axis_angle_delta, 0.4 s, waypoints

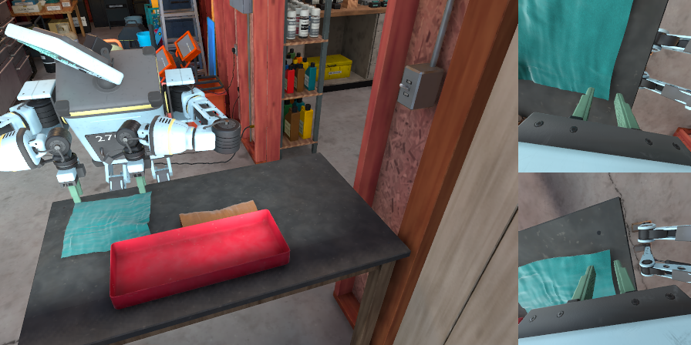R 346 -154 43, 3 -1 -100, -100 -1 -3, 34. L 349 59 44, 3 0 -100, -100 1 -3, 38. Base. Camera 1412 212 782, -80 21 -57, 25 97 0

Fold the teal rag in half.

right position: -0.1 0.0 -3.2; rotation: 0.30 -0.95 -0.12 0.3
left position: 0.0 0.0 -3.2; rotation: -0.06 -1.00 0.05 0.6
base: 0.0 0.0 0.0
